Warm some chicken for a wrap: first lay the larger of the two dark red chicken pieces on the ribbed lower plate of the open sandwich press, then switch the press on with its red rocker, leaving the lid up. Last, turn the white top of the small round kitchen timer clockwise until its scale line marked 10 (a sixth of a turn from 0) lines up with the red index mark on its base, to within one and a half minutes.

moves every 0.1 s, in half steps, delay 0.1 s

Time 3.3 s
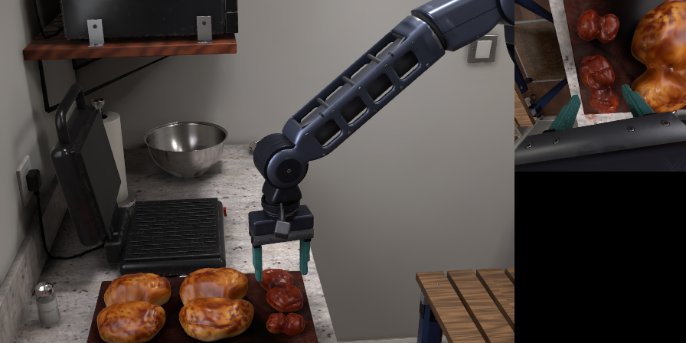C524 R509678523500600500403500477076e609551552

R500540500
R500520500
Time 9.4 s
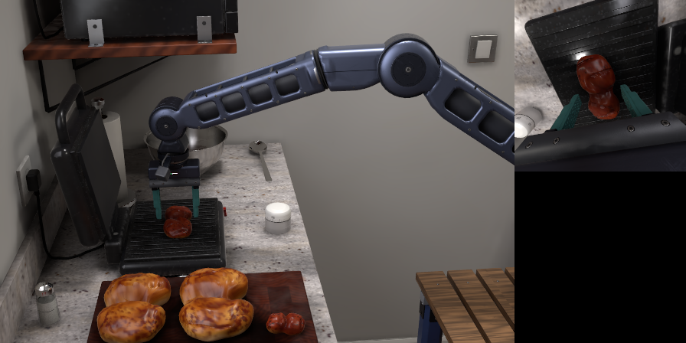C524 R454677594498600500400498493073e577585580

R602480566499500522460
R613496573500500524460
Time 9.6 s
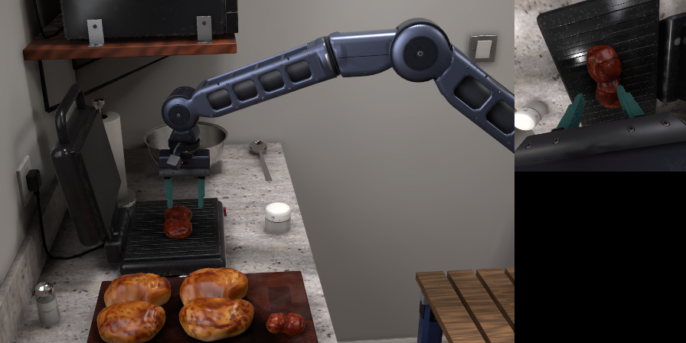C524 R463673600492600499401492493033e585575583

R614502576499500526468
R610510581498500528500
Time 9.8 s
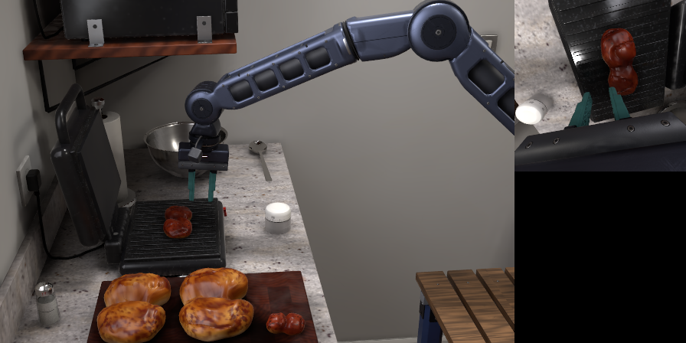C524 R470674605486599499401486493023e595567586

R599522586497500525500
R571544584499500522500
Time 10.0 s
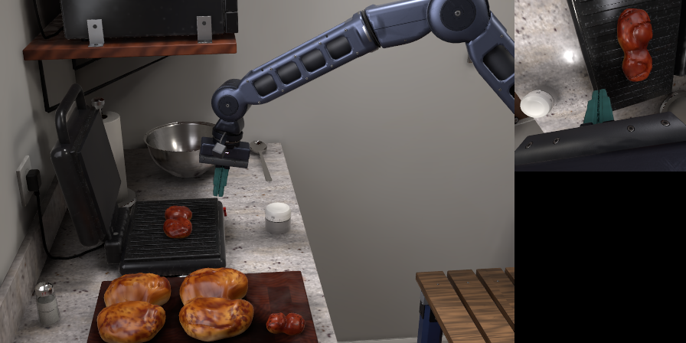C524 R479674612478598499403478493000e604561590

R539566576499500515500
R507576552500500509500
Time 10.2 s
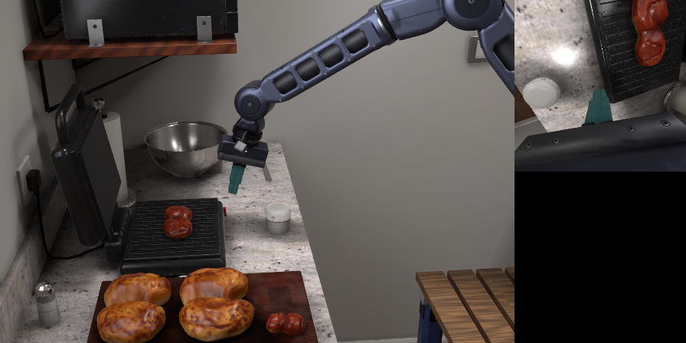C524 R485678619472596498404472493000e607560594

R493574530
R489550510499500502500
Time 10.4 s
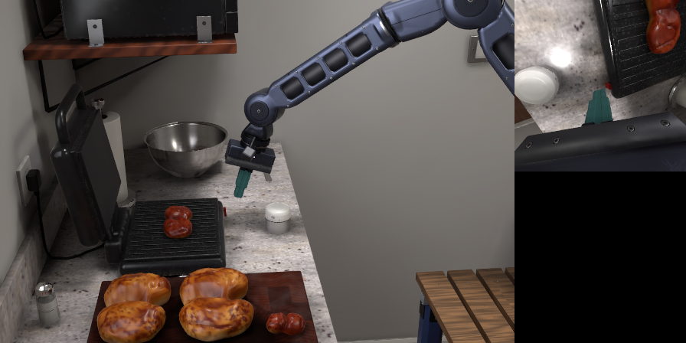C524 R485684624470595498405470493000e605563597

R493526501
hold
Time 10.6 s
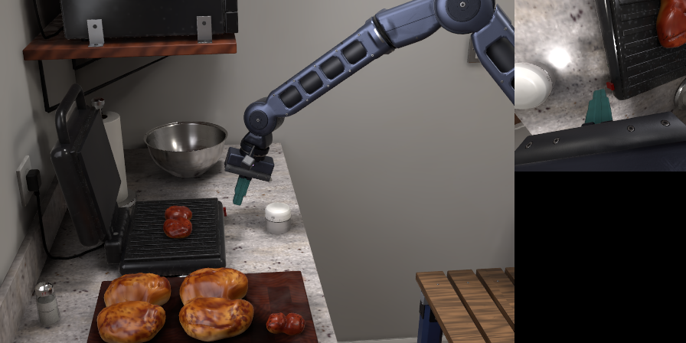C524 R484689624469595498405469493000e603564598

hold
hold
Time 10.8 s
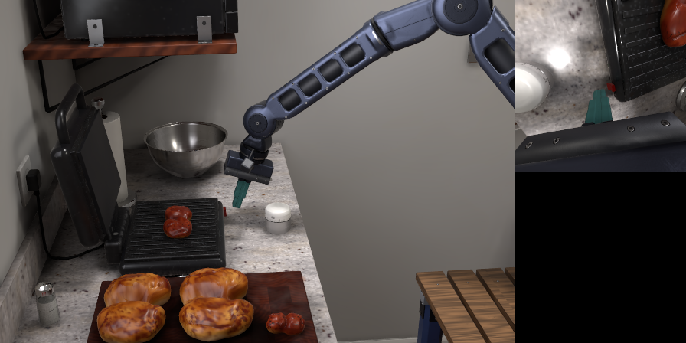C524 R484689624469595498405469493000e603564598

hold
R494514499
R489528499
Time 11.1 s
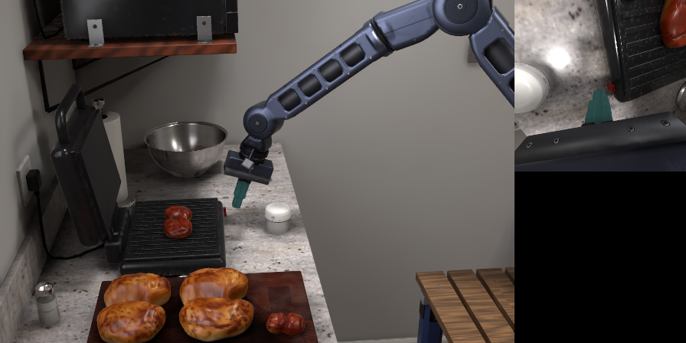C524 R484690624469595498405469493000e603565598

R487536500
R488530501
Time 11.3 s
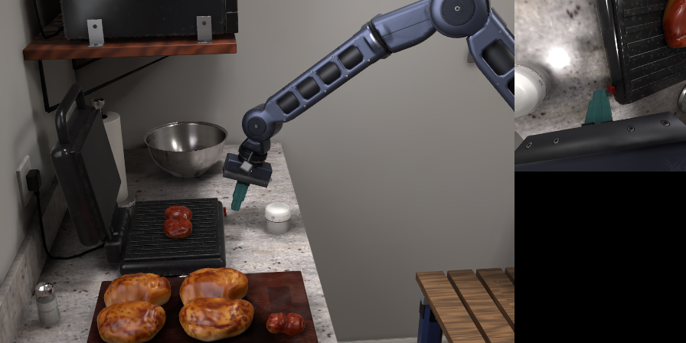C524 R483693624469595498405469493000e601566599

R487520500
R485508499
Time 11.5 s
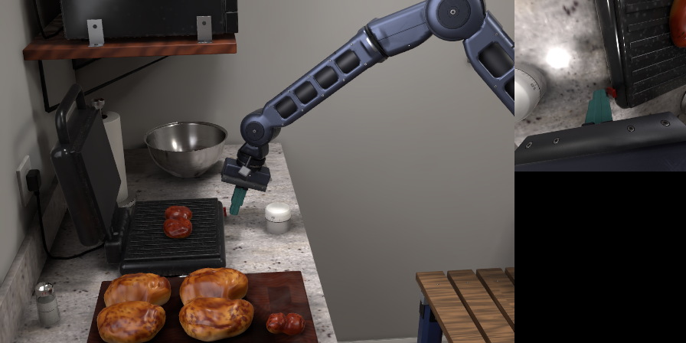C524 R482695624469595498405469493000e600568599

R483502499
R487500500
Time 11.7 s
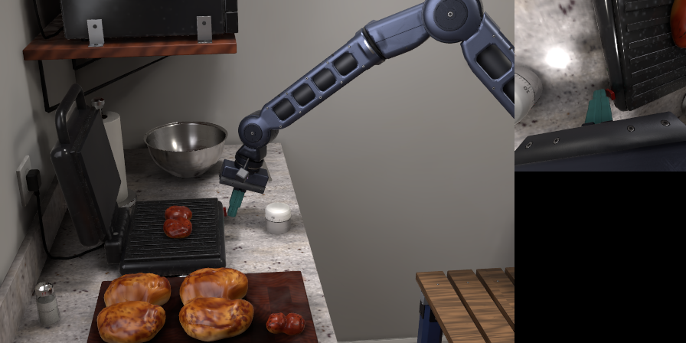C524 R481695624469595498405469493000e599569599

R489500499
hold
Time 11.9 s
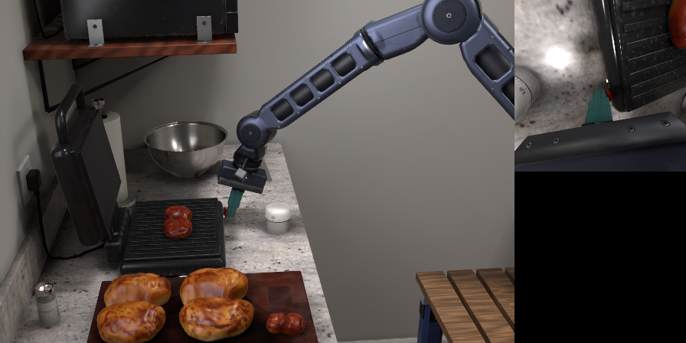C524 R480695624470595498405470493000e598569599

hold
hold
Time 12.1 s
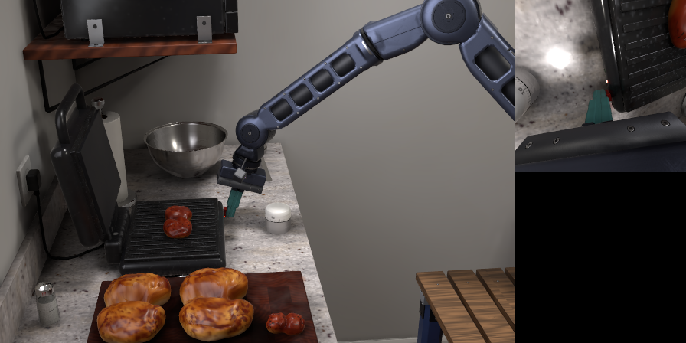C524 R480695624470595498405470493000e598569599

R508488502
R523472502
R537442502
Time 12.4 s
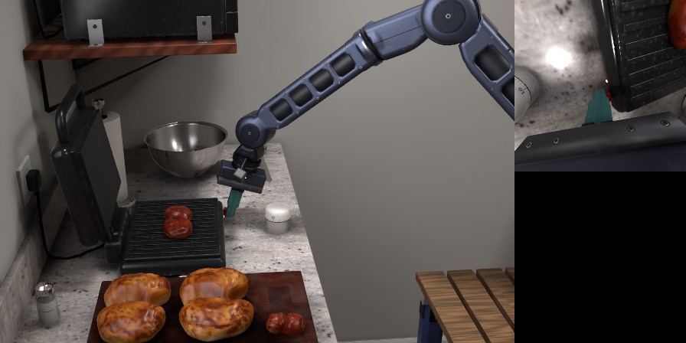C524 R480695624470595498405470493000e599568599

R547418500501498498540
R559412488503486488540
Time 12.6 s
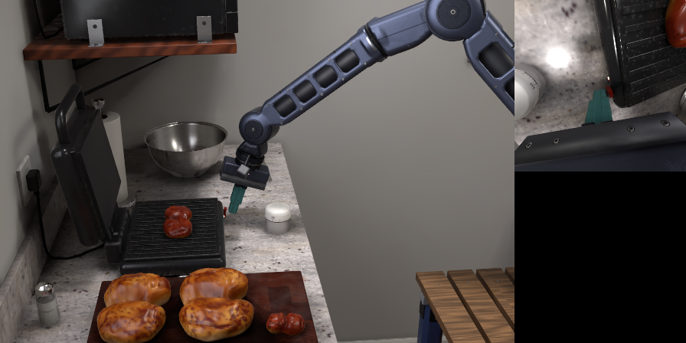C524 R484690624469595498405469493000e604564598

R575422471506472474540
R596452457508460464540
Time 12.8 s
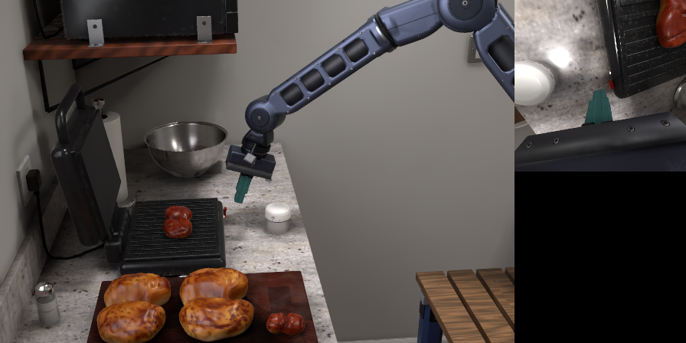C524 R488682623472596498405472490000e609559596

R606478448509454458540
R601498450509458462540
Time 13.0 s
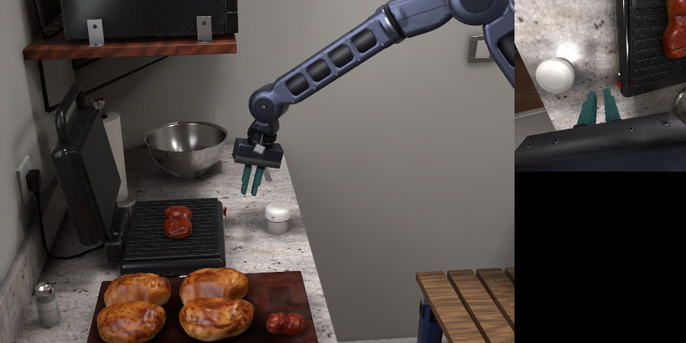C524 R496678620482598498404482478036e612556593

R584504458506466468539
R554504475505478480500
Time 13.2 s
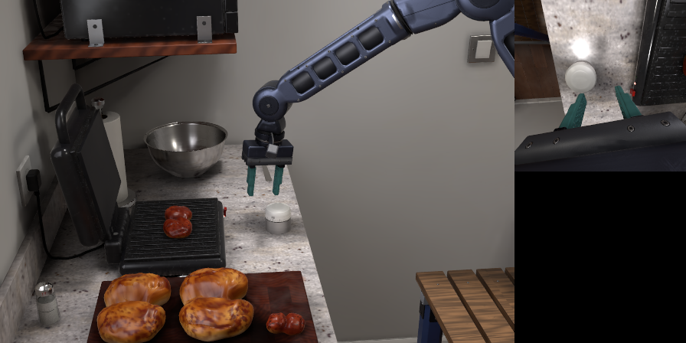C524 R505678616493600499406493466074e613554591

R528504487
hold
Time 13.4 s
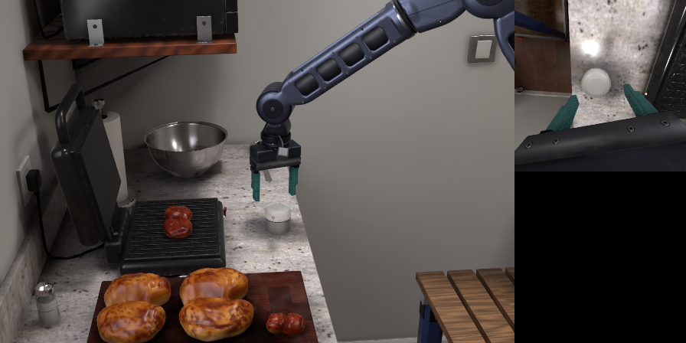C524 R509679614499600500408499460082e614554590

hold
hold
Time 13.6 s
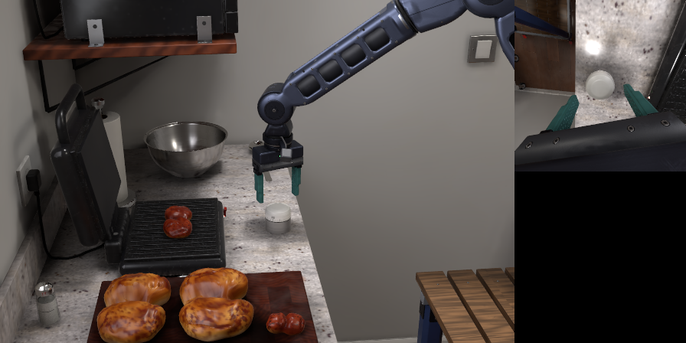C524 R510679613500600500409500459082e614554590

R500518500
R500538500
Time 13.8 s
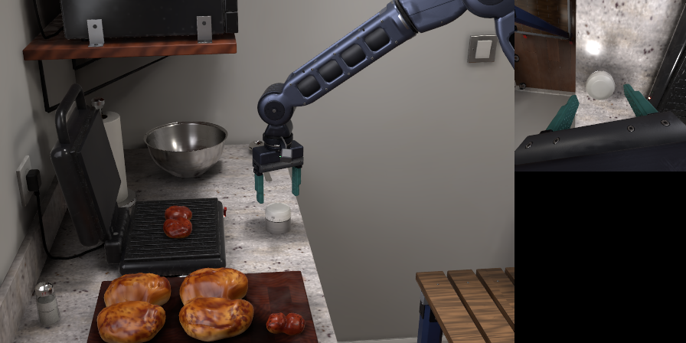C524 R510679613500600500409500459082e614554590

R500556500
R500556500
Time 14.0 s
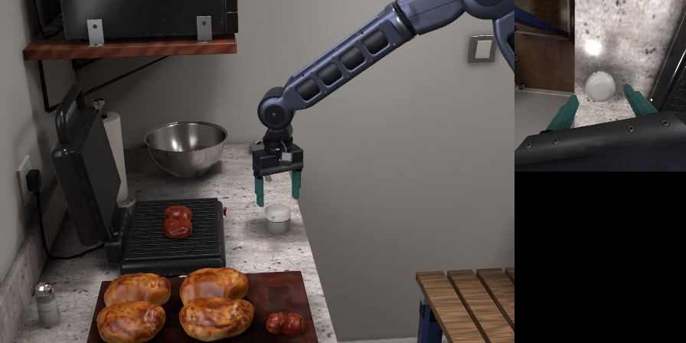C524 R510684613500600500409500459082e612555590

R498540499
R500522500
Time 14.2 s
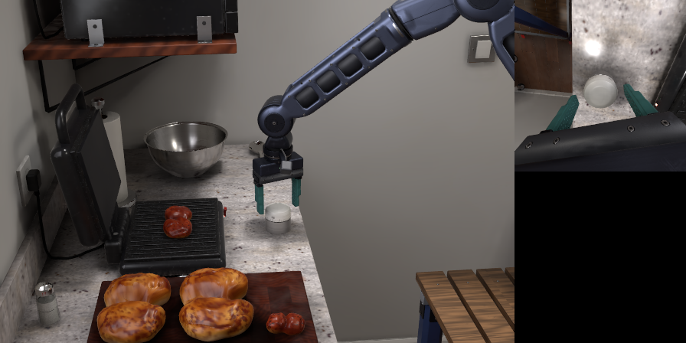C524 R510688613500600500409500459082e610557591

hold
R500502500500500500460
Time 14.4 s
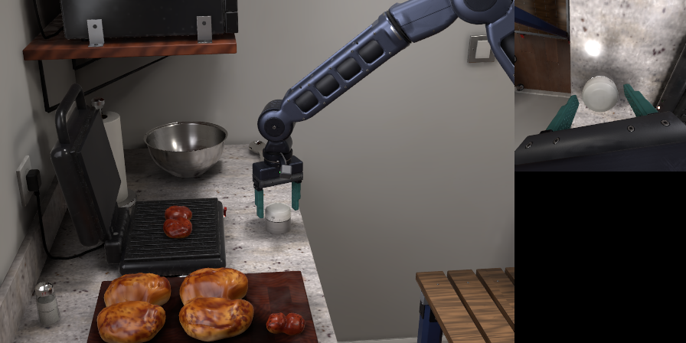C524 R510689613500600500409500459082e609557591

R500500500500500500460
R500500500500500500460
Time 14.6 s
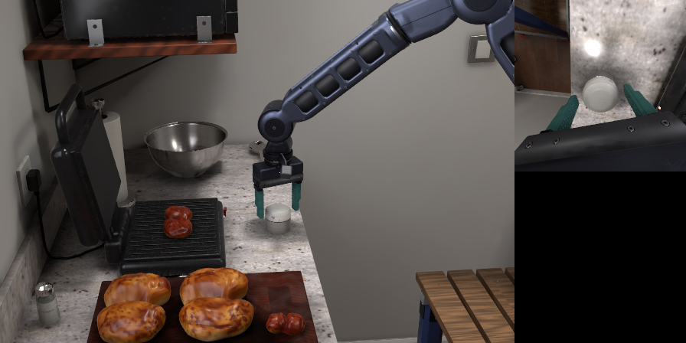C524 R510689613500600500409500459081e609557591

hold
R500498500500500500460
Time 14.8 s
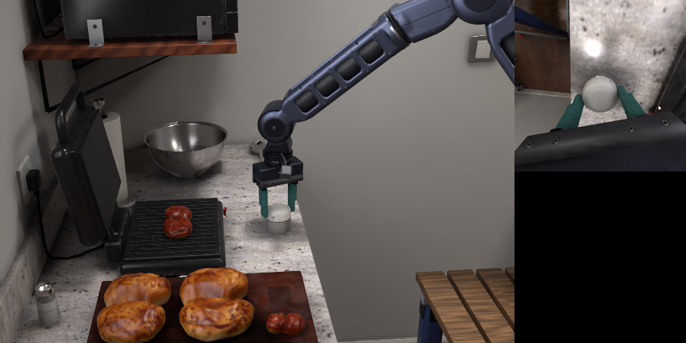C524 R510689613500600500409500459061e610557591

R500498500500500500490
R500498500500500500490
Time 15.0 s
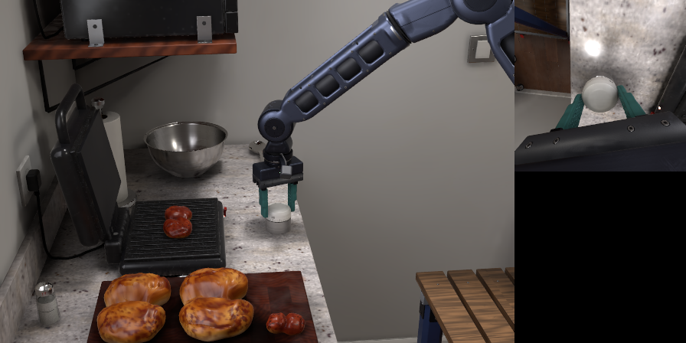C524 R510689613500600500409500459061e609557591

R500498500500500500490
hold
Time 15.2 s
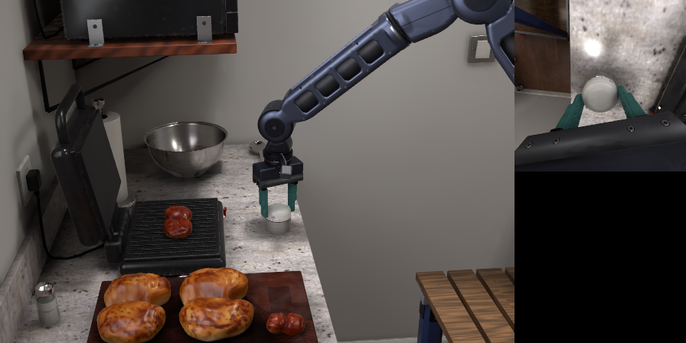C524 R510689613500600500409500459061e610557591

hold
hold
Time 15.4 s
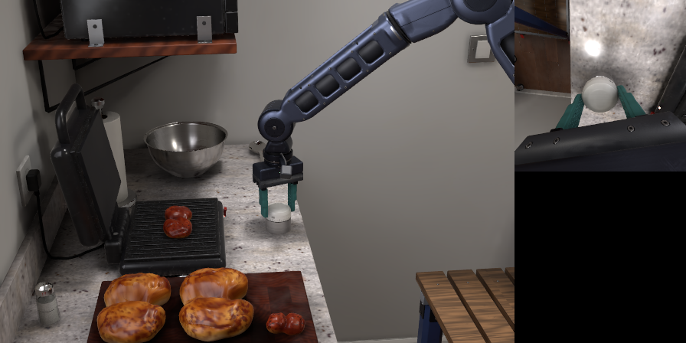C524 R510689613500600500409500459061e609557591

hold
hold
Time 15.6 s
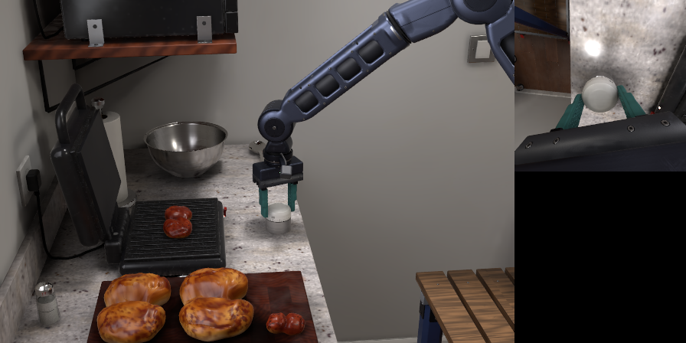C524 R510689613500600500409500459061e609557591

hold
hold
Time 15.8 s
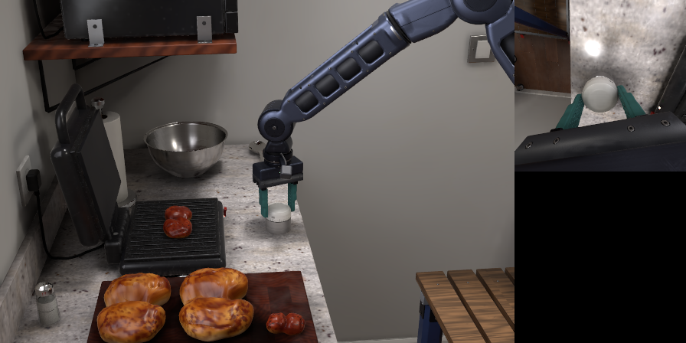C524 R510689613500600500409500459061e609557591

hold
R500506500
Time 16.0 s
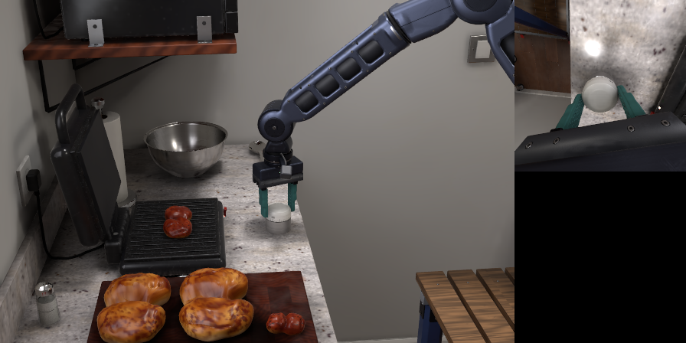C524 R510689613500600500409500459061e609557591

R500512500
R500516500
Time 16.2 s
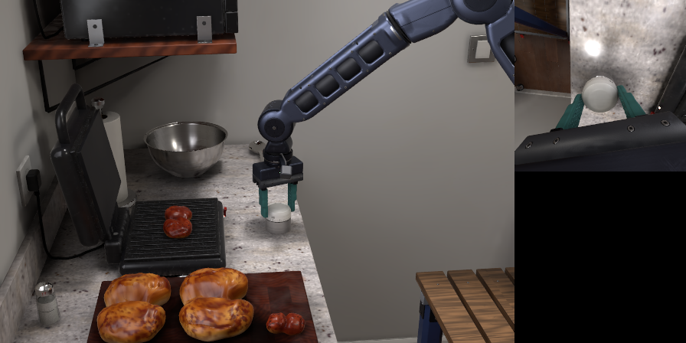C524 R510689613500600500409500459061e609557591

R500520500500504500500
R500520500500524500500
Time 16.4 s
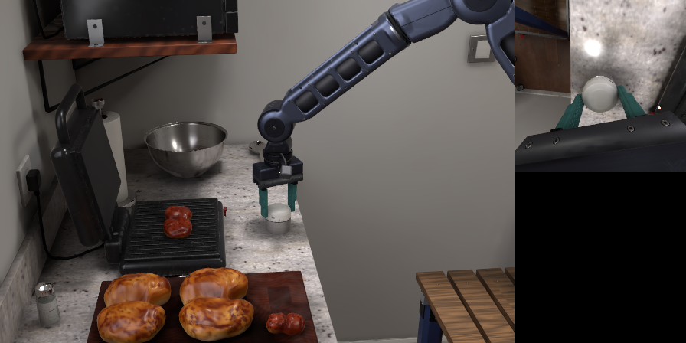C524 R510689613500600500409500459061e609557591

R500520500500550500500
R500520500500580500500e483504479
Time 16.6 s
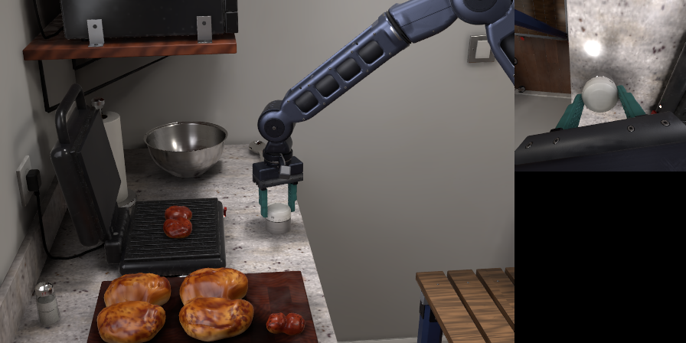C524 R510689613500600500405500469061e609557590

R500520500500600500500
R500520500500610500500
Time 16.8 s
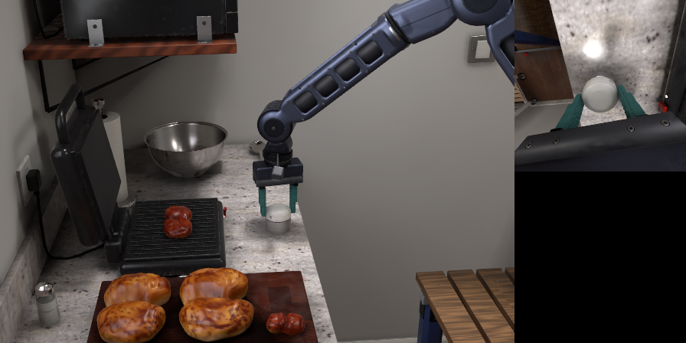C524 R510689613500600500400500495061e608557588

R500520500500612500500
R500518500500604500500
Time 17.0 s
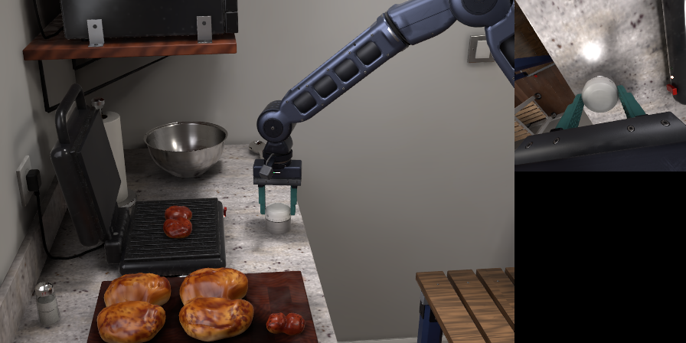C524 R510689613500600500403500526061e607557585

R500518500500588500500
R500518500500560500500
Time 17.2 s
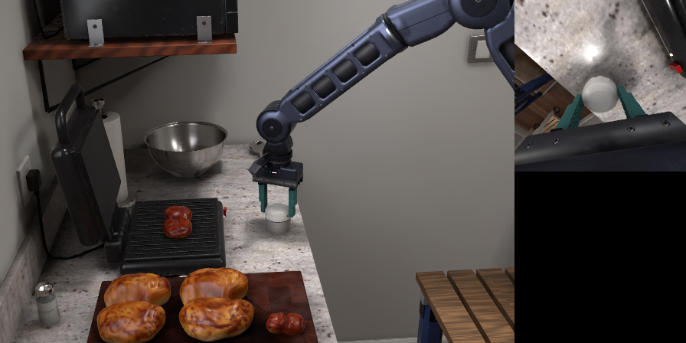C524 R510689613500600500414500551061e606557581

hold
hold
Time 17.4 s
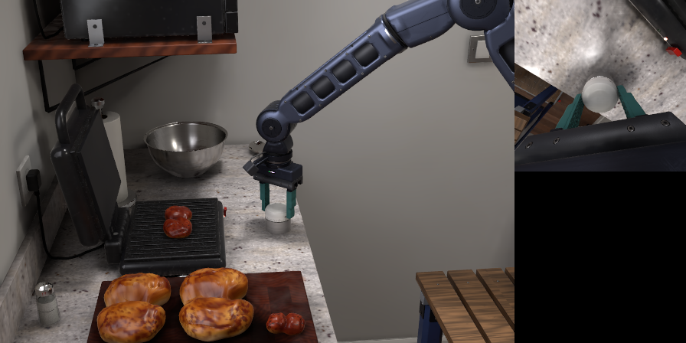C524 R510689613500600500421500561061e605557580

hold
hold
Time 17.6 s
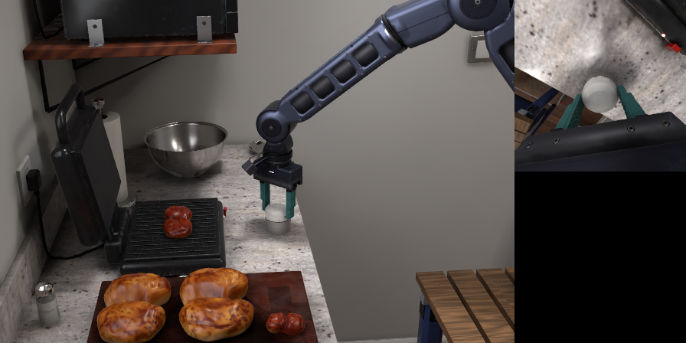C524 R510689613500600500422500562061e605557580

R500508500
R500500500500500500521
R500498500
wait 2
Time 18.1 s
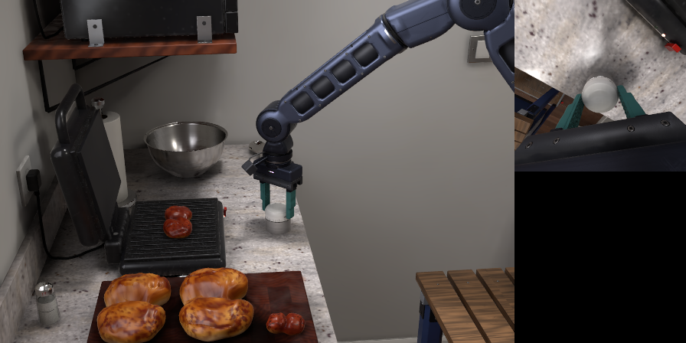C524 R510689613500600500422500562062e605557580

hold
hold
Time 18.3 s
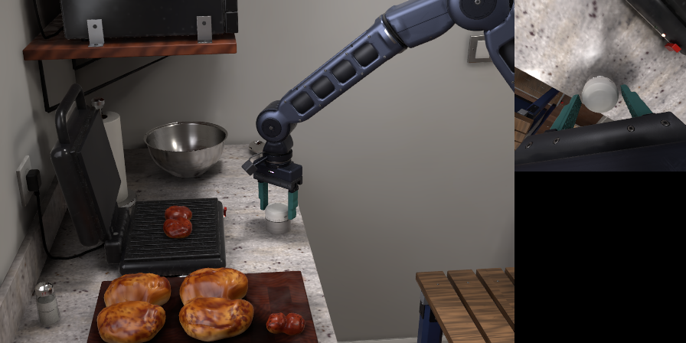C524 R510689613500600500422500562082e605557580

R500496500
R500478500
R499456502
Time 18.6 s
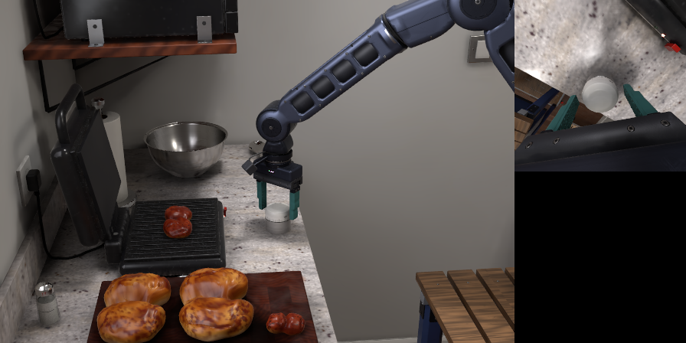C524 R510689613500600500422500562082e606556580

R499428511
R501414525
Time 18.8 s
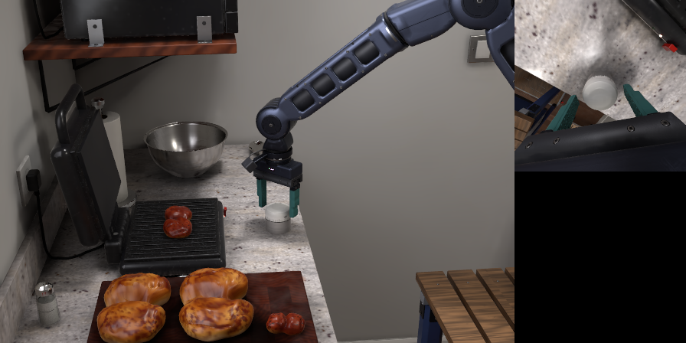C524 R510685613500600500422500562082e608555579

R505426560
R507448592
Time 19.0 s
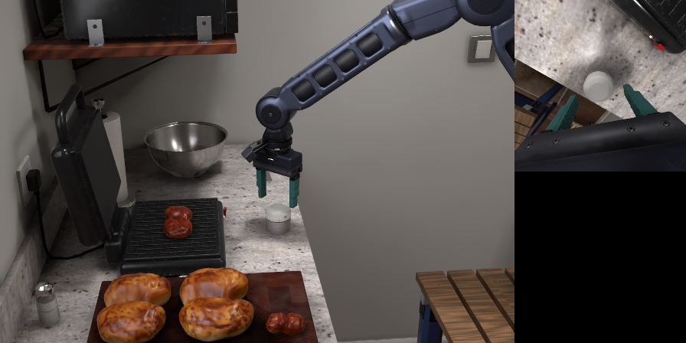C524 R510678616500600500422500562082e611553579

R509472617
R510482620
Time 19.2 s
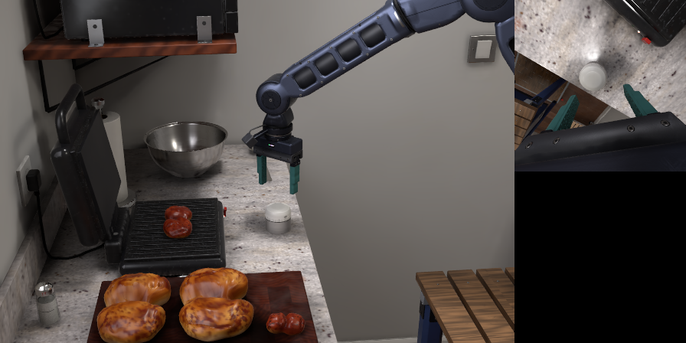C524 R510674624500600500422500562082e611554583

R508486605
R506488585
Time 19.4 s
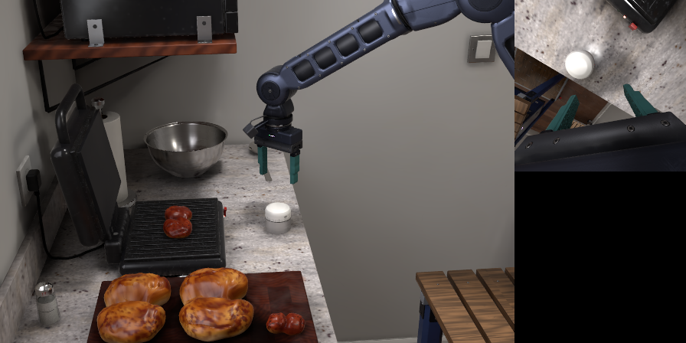C524 R511672636500600500422500562082e611555587

R505494551
hold
